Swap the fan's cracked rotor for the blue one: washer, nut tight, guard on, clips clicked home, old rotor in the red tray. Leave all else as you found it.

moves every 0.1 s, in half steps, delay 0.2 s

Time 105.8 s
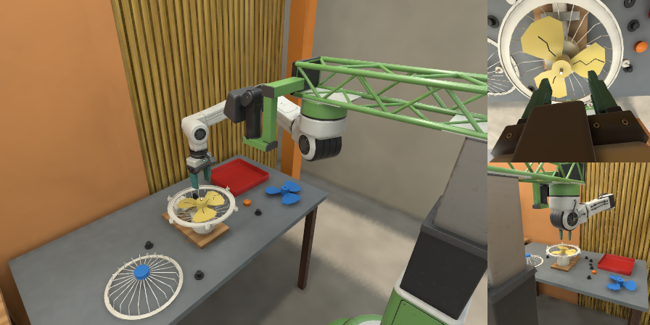C529 R455663493501600500559499581060e517586541

R500570500
R500552500
R500528500
hold
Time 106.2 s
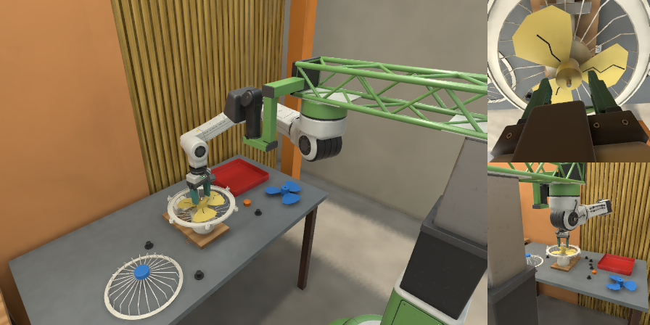C529 R454678491501600500559500581060e514595541

hold
R501498501500500500460
R500498500500500500460
R500498500500500500460
hold
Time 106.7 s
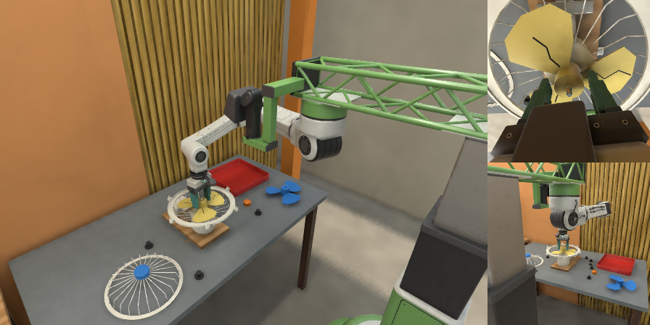C529 R454681491500600500559500581060e514596541

R500500500500500500460
R500500500500500500460
R500500500500500500490
R500500500500500500490
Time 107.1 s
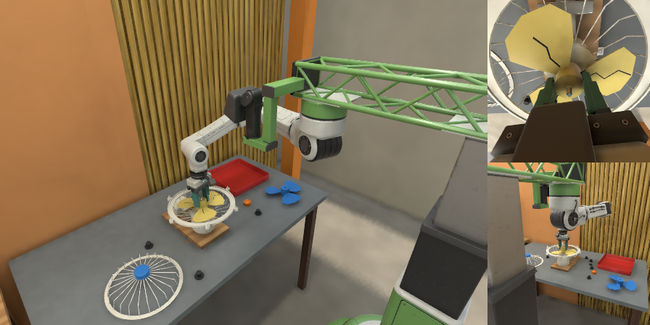C529 R454681491500600500559500581042e514596541

R500500500500500500490
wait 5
R500484500
R500468500
R500460500
R500460500
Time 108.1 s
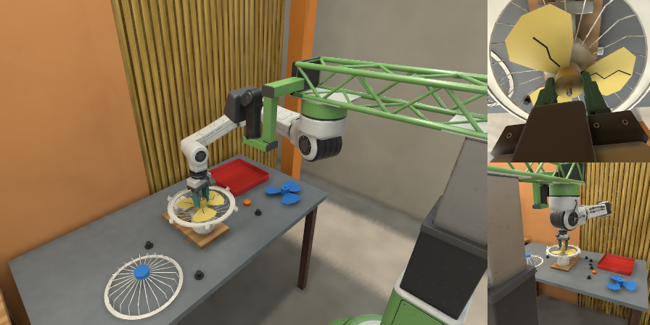C529 R454679491500600500559500581042e515594541

R500460500
R501460499
R501458499
R501454501
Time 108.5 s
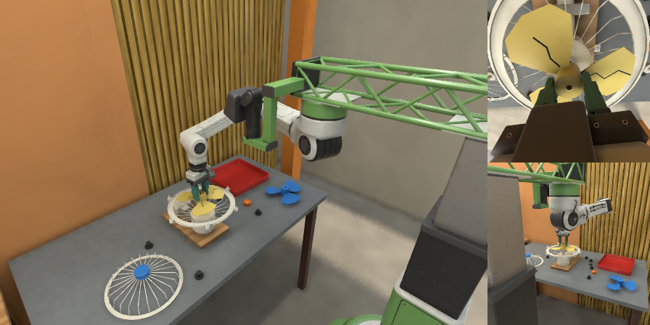C529 R454670491500600500559500581042e516589541

R503448508500502500500
R507444521500506500500
R517468554500514500500
R527496586500522500500
